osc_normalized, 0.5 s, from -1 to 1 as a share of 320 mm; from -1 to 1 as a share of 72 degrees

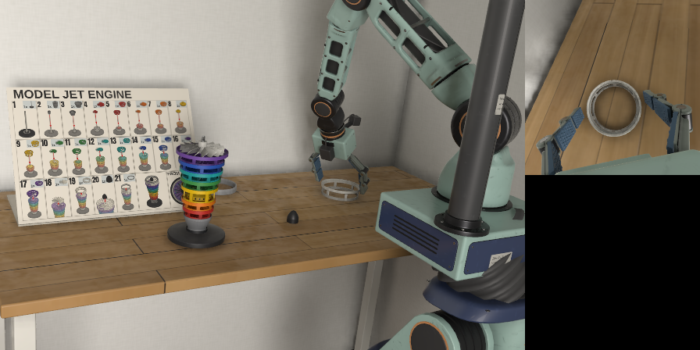R 547 -79 793, 24 -45 -86, -88 -47 0, 124. Base. Camera -768 911 1300, 83 -47 -30, -46 -88 10

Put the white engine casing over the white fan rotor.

[0.000, 0.000, -0.001, 0.000, 0.000, -0.007, -0.22, 0.000, 0.000, 0.000]
